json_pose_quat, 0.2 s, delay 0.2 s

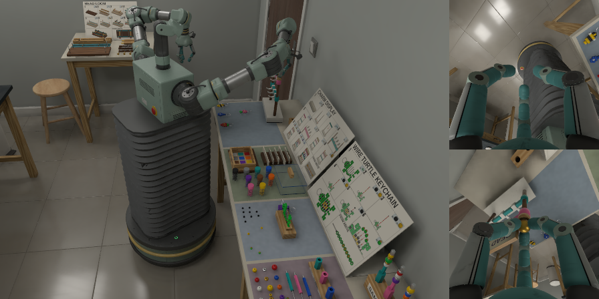R 583 -201 1084, 0 0 -100, -98 20 0, 13, tips 0 -14 145, 12 8 145, -13 8 145. L 328 318 1036, 0 0 -100, 76 -65 0, 32, tips 0 24 146, 21 -12 147, -21 -12 147. Base. Camera -670 -1365 1867, 49 63 -61, 80 -60 3
{"right": {"position": [0.583, -0.201, 1.084], "rotation": [0.002, -0.633, 0.774, 0.001], "gripper": 0.013, "thumb": [0.000, -0.014, 0.145], "index": [0.012, 0.008, 0.145], "middle": [-0.013, 0.008, 0.145]}, "left": {"position": [0.328, 0.318, 1.036], "rotation": [0.000, -0.907, -0.421, 0.002], "gripper": 0.032, "thumb": [0.000, 0.024, 0.146], "index": [0.021, -0.012, 0.147], "middle": [-0.021, -0.012, 0.147]}, "base": [0.000, 0.000, 0.000]}

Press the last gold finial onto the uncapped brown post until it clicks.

{"right": {"position": [0.582, -0.200, 1.079], "gripper": 0.017, "thumb": [0.000, 0.009, 0.131], "index": [-0.018, -0.008, 0.121], "middle": [0.018, -0.008, 0.121]}}
